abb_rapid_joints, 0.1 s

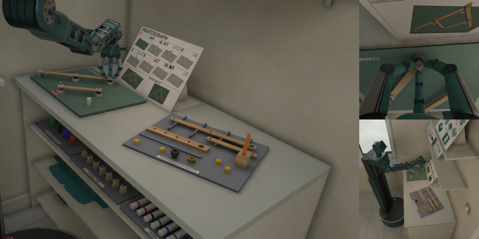R joints -62 58 40 15 -61 157, 361 575 839, 0 0 -100, -14 -99 0, 23, tips 0 -20 153, 17 10 152, -17 10 153. Torso joints 582. Base. Camera 163 -1002 1393, 31 85 -43, 95 -28 12
MoveAbsJ [-61.8,58.5,39.6,14.6,-60.7,157.2], vmax, fine, tool0;
g_MoveTo 23.1;
Set_thumb [0.0,-20.2,152.7];
Set_index [17.4,10.1,152.5];
Set_middle [-16.7,9.6,152.6];
Set_torso [581.6];
Set_base [0.0,0.0,0.0];

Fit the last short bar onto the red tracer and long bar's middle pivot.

g_MoveTo 26.4;
Set_thumb [0.0,-21.5,152.9];
Set_index [18.9,10.9,152.7];
Set_middle [-18.6,10.5,153.1];
Set_base [-0.1,0.0,0.0];
